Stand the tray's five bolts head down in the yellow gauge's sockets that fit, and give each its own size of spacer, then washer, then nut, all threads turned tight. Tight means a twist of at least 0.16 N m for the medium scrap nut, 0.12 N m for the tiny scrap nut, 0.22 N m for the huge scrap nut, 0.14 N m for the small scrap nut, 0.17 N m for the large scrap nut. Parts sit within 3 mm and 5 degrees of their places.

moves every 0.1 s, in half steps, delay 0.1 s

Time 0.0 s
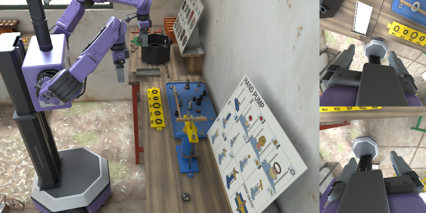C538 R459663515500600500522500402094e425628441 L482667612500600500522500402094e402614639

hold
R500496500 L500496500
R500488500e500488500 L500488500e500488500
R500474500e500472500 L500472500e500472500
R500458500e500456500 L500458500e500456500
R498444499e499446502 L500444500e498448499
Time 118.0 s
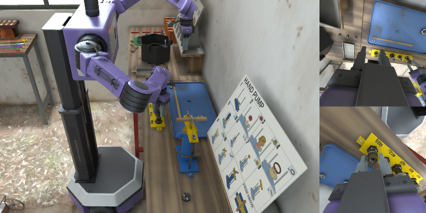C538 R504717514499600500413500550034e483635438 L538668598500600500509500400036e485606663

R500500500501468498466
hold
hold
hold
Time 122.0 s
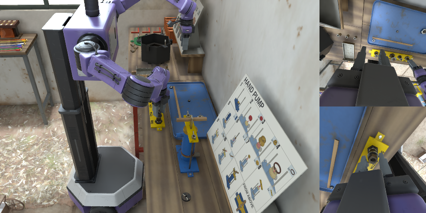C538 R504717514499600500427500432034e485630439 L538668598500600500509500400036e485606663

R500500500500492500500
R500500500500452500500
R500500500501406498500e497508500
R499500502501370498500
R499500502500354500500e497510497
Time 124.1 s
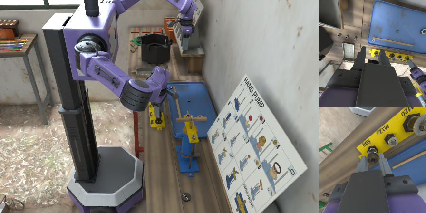C538 R504718514500600500538500593034e484634438 L538668598500600500509500400036e485606663

R500500500500350500500
R500500500500348500500e497506497
R500500500500348500500
R500500500500356500500e495508496
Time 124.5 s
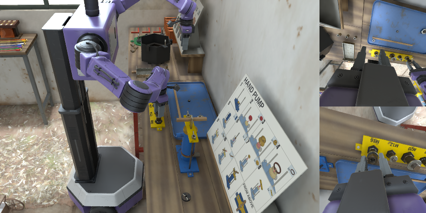C538 R504718514500600500444500583034e483635438 L538668598500600500509500400036e485606663

R500500500500396500500
R500500500500444500466
hold
hold
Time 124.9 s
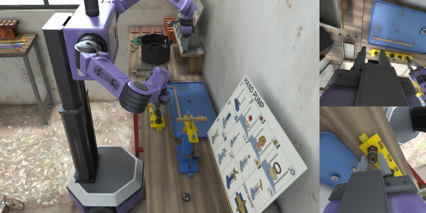C538 R504718514500600500405500532023e483636438 L538668598500600500509500400036e485606663

hold
R500500500500508500500
R500500500500548500500
R500500500500594500500e502498501
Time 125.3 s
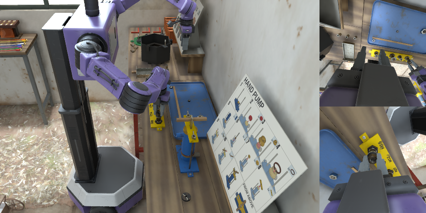C538 R504718514500600500405500531023e483636438 L538668598500600500509500400036e485606663

R500500500500632500500
R500500500500646500500e500500500
R500500500500650500500
R500500500500652500500
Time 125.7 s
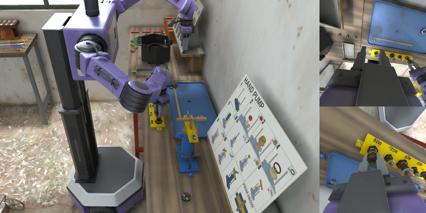C538 R504718514500600500441500581023e483635438 L538668598500600500509500400036e485606663

R499500502500652500500e501494498
R499500502500652500500
R499500502500652500500e502498501
R499500502500652500500
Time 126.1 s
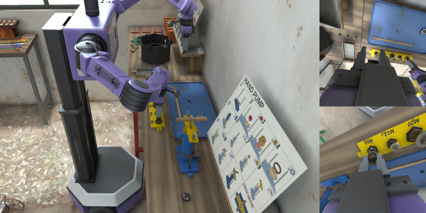C538 R504718514500600500513500599023e483634438 L538668598500600500509500400036e485606663

R499500502500652500500e502498501
R499500502500650500500
R499500502500650500500e502498501
R499500502500652500500
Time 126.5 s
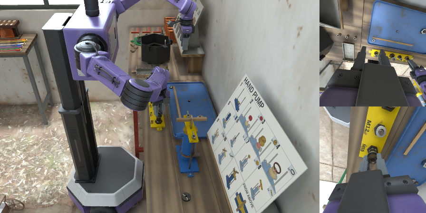C538 R504718514500600500584500554023e484633438 L538668598500600500508500400036e485606663

R500500500502652501500e498498499
R500500500503652500500
R500500500501652498500e498500499
R499500502500652500500
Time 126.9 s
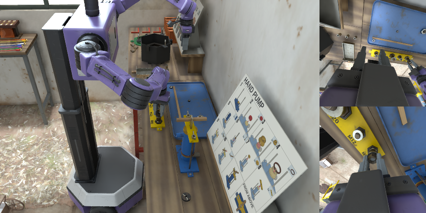C538 R504718514500600500592500460023e484633438 L538668598500600500508500400036e485606663

R502498501500652500500e503496503
R502498501500652500500
R502498501500652500500e501494498
R500498500501652498500
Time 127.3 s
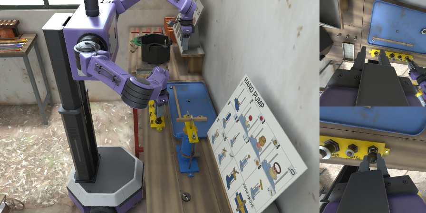C538 R504718514500600500528500404023e485632439 L538668598500600500509500400036e485606663

R500498500501650498500e497500497
R500498500501642498500
R500498500500602500500
R500498500500556500500
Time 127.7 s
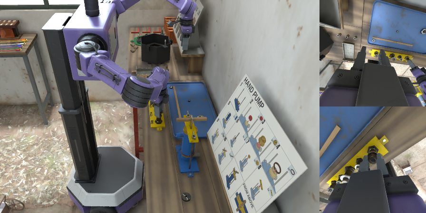C538 R504718514500600500454500411023e485631439 L538668598500600500509500400036e485606663

R500498500500522500500
hold
hold
hold
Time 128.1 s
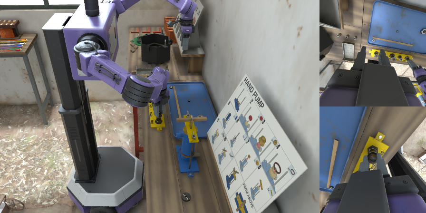C538 R504718514500600500426500432023e485631439 L538668598500600500508500400036e485606663

R500498500500500500511
hold
hold
hold
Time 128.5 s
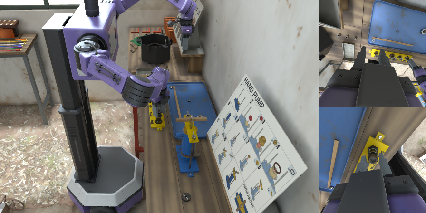C538 R504718514500600500426500432034e485630439 L538668598500600500509500400036e485606663

R500502500500474500500
R500502500500426500500e498506499
R500500500500384500500
R500500500500360500500e495512496
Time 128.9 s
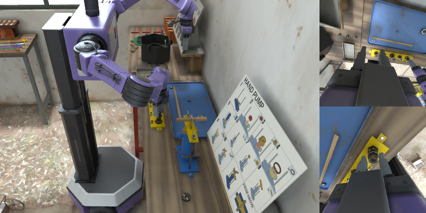C538 R504718514500600500443500418034e485631439 L538668598500600500509500400036e485606663

R500500500500352500500
R500500500500348500500
R500500500500348500500e497508497
R500500500500348500500
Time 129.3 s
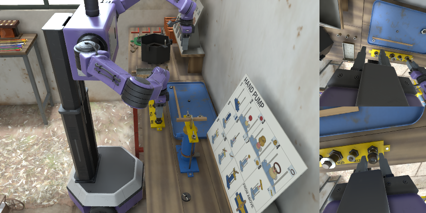C538 R504718514500600500524500403034e485632439 L538668598500600500509500400036e485606663

R498500499500348500500
R500500500500348500500e497508497
R499500502500348500500
R499500502500350500500
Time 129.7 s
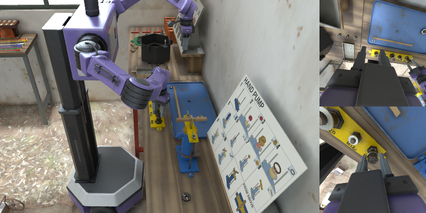C538 R504718514499600500590501456034e484632438 L538668598500600500509500400036e485606663

R500500500500350500500e497508497
R500500500501350498500
R500500500501348498500
R500500500501348498500e497504497
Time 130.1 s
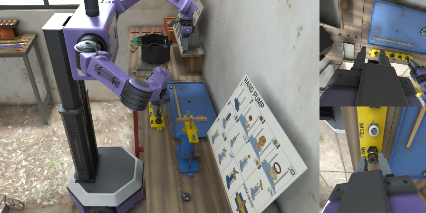C538 R504718514499600500595501530034e484634438 L538668598500600500508500400036e485606663

R500500500500348500500
R500500500498348499500e497508497
R500500500500348500500
R498500499500348500500e494510495
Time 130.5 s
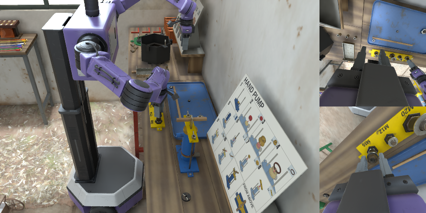C538 R504718514500600500527500596034e484634438 L538668598500600500509500400036e485606663

R501500498500350500500
R500500500500350500500
R500500500500348500500e497506497
R500500500500348500500
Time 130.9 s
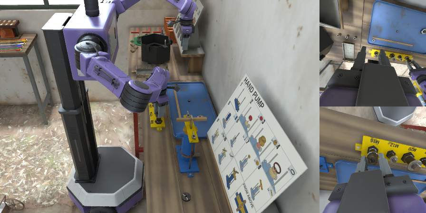C538 R504718514500600500444500583034e483635438 L538668598500600500509500400036e485606663

R500500500500374500500
R500500500500422500500
R500500500500464500466
hold
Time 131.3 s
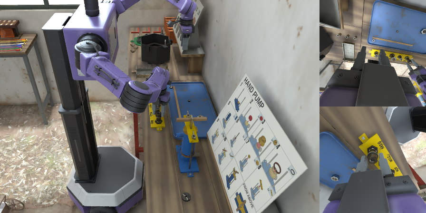C538 R504718514500600500405500532032e483635438 L538668598500600500509500400036e485606663

hold
hold
R500500500500528500500e495506493
R500500500500574500500
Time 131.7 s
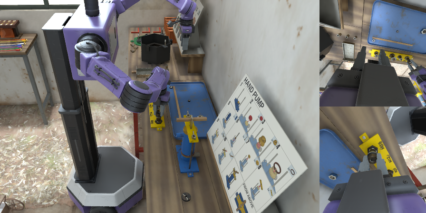C538 R504718514500600500405500530023e483635438 L538668598500600500509500400036e485606663

R500500500500616500500
R500500500500640500500e500496497
R500500500500648500500
R500500500500650500500e498502499
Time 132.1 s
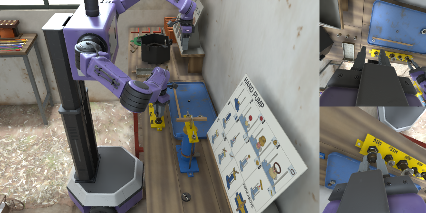C538 R504718514499600500441500581023e483635438 L538668598500600500509500400036e485606663

R500500500500652500500
R499500502500652500500
R499500502500652500500e502496501
R499500502500652500500
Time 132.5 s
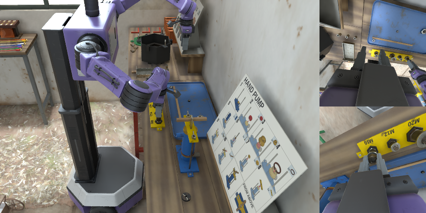C538 R504718514499600500513500599023e483635438 L538668598500600500509500400036e485606663

R499500502500652500500e500500500
R499500502500652500500
R499500502500652500500e502498501
R499500502500652500500
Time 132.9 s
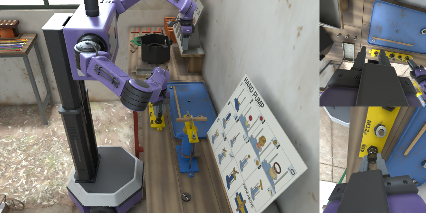C538 R504718514500600500584500554023e484634438 L538668598500600500508500400036e485606663

R499500502500650500500e500498497
R499500502502650501500
R499500502502652501500e500498500
R500500500502652501500
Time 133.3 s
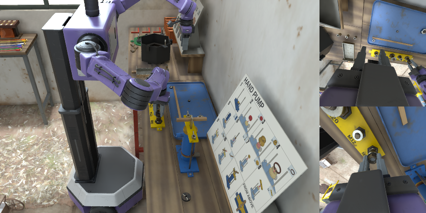C538 R504718514500600500592500460023e484633439 L538668598500600500508500400036e485606663

R502500501500652500500e502498501
R502500501500652500500
R502500501500652500500e502498501
R500500500501652498500
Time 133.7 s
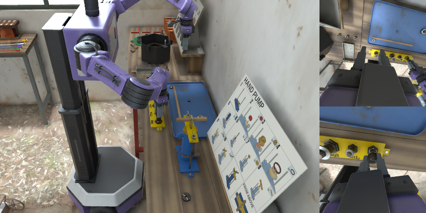C538 R504718514499600500528500404023e485632439 L538668598500600500509500400036e485606663

R500500500501652498500e500498503
R500500500501652498500
R500500500500626500500e500500500
R500500500500578500500
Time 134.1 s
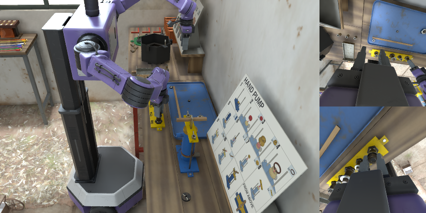C538 R504718514500600500445500417023e485631439 L538668598500600500509500400036e485606663

hold
R500500500500510500500
hold
hold
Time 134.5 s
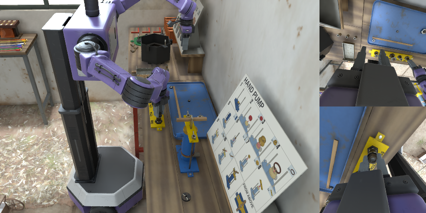C538 R504718514500600500427500432023e485631439 L538668598500600500509500400036e485606663

R500500500500500500511
hold
hold
hold
R500500500500492500500
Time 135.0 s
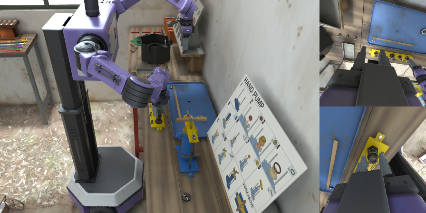C538 R504719514500600500427500432034e485631439 L538668598500600500509500400036e485606663

R500500500500452500500
R500500500500406500500e497506497
R500500500500370500500
R500500500500354500500
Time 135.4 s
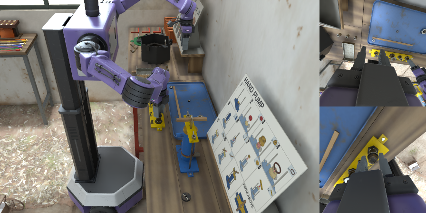C538 R504719514500600500451500413034e485631439 L538668598500600500509500400036e485606663

R500500500500350500500e500502500
R500500500500348500500
R500500500500348500500e495510496
R500498500500348500500
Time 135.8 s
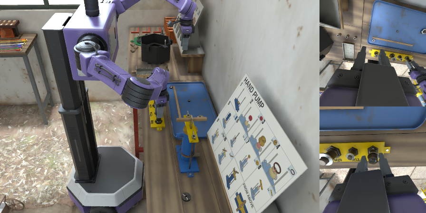C538 R504719514500600500535500406034e485632439 L538668598500600500508500400036e485606663

R500500500500348500500e495510496
R500500500500348500500
R500500500500348500500e497508497
R500500500500350500500
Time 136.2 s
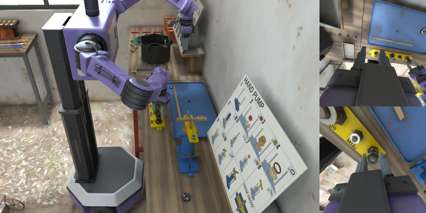C538 R504719514499600500594500466034e484633439 L538668598500600500509500400036e485606663

R500500500500350500500e498504499
R500500500500348500500
R500500500501348498500e494508495
R500500500501348498500
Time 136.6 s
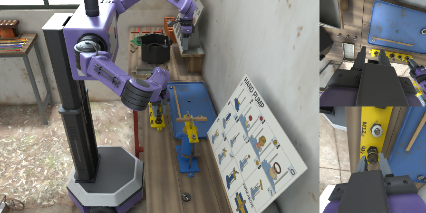C538 R504719514499600500586501550034e484634439 L538668598500600500509500400036e485606663

R500500500500348500500e495510496
R500498500500348500500
R500500500500350500500e497506497
R500500500500350500500
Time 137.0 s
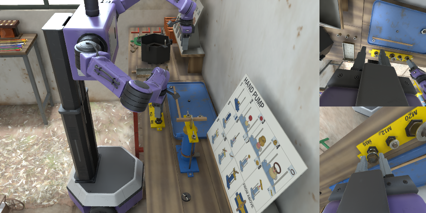C538 R504718514499600500517500599034e484635438 L538668598500600500509500400036e485606663

R498500499500350500500e495508496
R500500500500348500500
R500500500500348500500
R500500500501356498500e495504496
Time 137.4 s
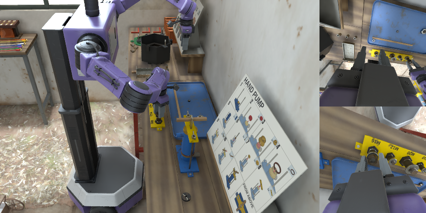C538 R504719514499600500435500576034e483636438 L538668598500600500508500400036e485606663

R500500500500396500500
R498500499500444500466
hold
R500500500
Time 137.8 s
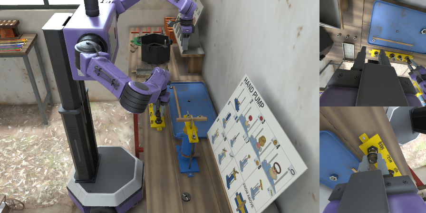C538 R504719514500600500405500530023e483636438 L538668598500600500509500400036e485606663

hold
R500500500500508500500
R500500500500548500500
R500500500500596500500e500500500
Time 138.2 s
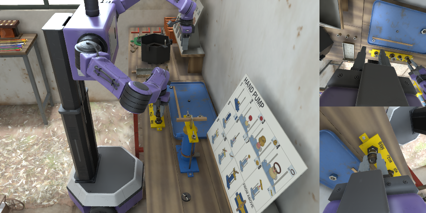C538 R504719514500600500405500532023e483636438 L538668598500600500509500400036e485606663

R500500500500632500500
R500500500500646500500e500500500
R500500500500650500500
R500500500500650500500e500500500
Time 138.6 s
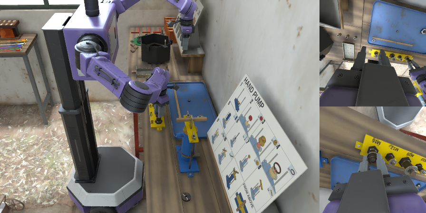C538 R504719514500600500450500587023e483635438 L538668598500600500509500400036e485606663

R499500502500652500500
R499500502500652500500
R499500502500652500500e502498501
R499500502500652500500
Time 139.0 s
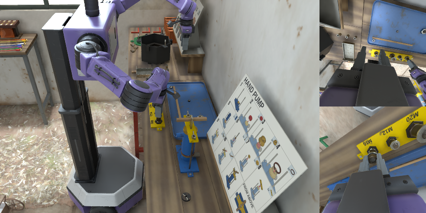C538 R504719514500600500534500594023e484635438 L538668598500600500508500400036e485606663

R499500502500652500500e502498501
R499500502500650500500
R499500502500650500500e502498501
R499500502502652501500
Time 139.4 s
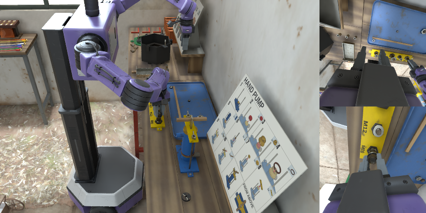C538 R504719514500600500594500535023e484634439 L538668598500600500508500400036e485606663

R500500500502652501500e497502497
R500500500502652501500
R499500502500652500500e502498501
R499500502500652500500
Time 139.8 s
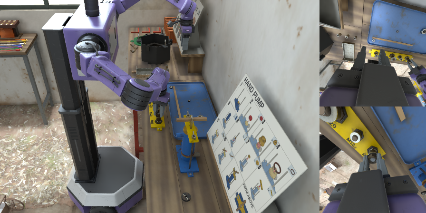C538 R504719514499600500587500450023e484633438 L538668598500600500508500400036e485606663

R499500502500652500500e502496501
R502500501500652500500
R502500501500652500500e502500501
R500500500500652500500
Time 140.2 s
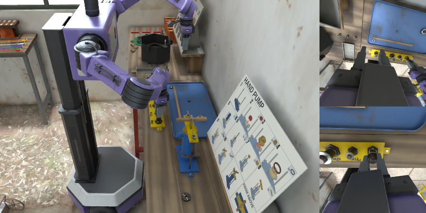C538 R504719514500600500517500402023e485632439 L538668598500600500509500400036e485606663

R500500500501650498500e498498499
R500500500501642498500
R500498500501602498500
R500498500500558500500
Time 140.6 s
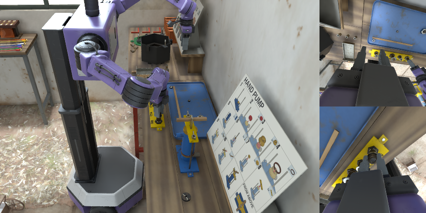C538 R504719514500600500438500421023e485632439 L538668598500600500509500400036e485606663

hold
R500498500500506500500
hold
hold
hold
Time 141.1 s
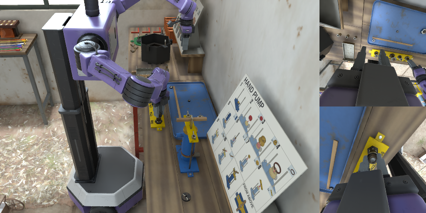C538 R504719514500600500426500432023e485631439 L538668598500600500509500400036e485606663

hold
hold
R500496500
Re497504497
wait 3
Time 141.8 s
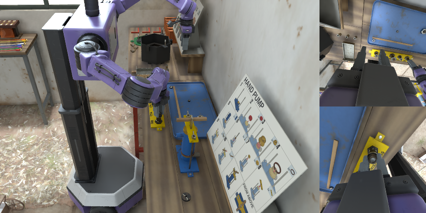C538 R504719514500600500426500432023e485631439 L538668598500600500509500400036e485606663

R500500500500500500511
hold
hold
hold
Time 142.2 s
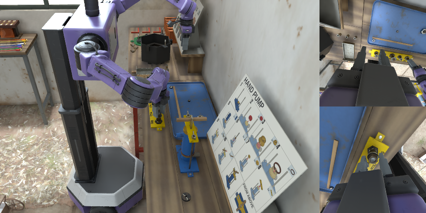C538 R504719514500600500426500432034e485631439 L538668598500600500509500400036e485606663

R500500500500492500500
R500500500500456500500
R500500500500414500500e498504499
R500500500500382500500
R500500500500370500500e497508497
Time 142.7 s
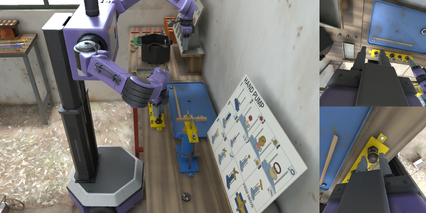C538 R504719514500600500442500419034e485631439 L538668598500600500509500400036e485606663

R500500500500366500500
R500500500500364500500e497508497
R500500500500364500500
R500500500500364500500e498504499
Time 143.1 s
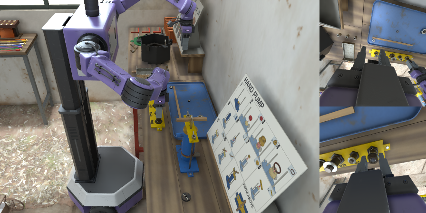C538 R504719514500600500514500401034e485632439 L538668598500600500509500400036e485606663

R500500500500364500500
R499500502500364500500e498506499
R500502500500364500500
R500502500500364500500e498506499
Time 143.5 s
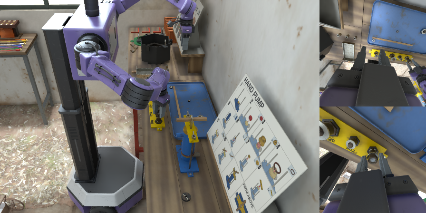C538 R504719514499600500580501439034e484633439 L538668598500600500509500400036e485606663

R500500500501364498500
R500500500501364498500e496510499
R498500499500364500500
R498500499500370500500
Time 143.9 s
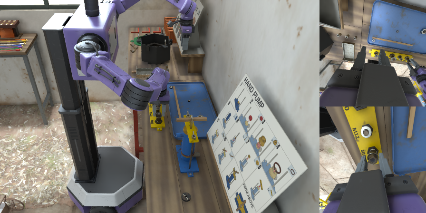C538 R504719514500600500599500513034e484634438 L538668598500600500509500400036e485606663

R500500500500406500500e498504499
R500500500500448500466
hold
hold
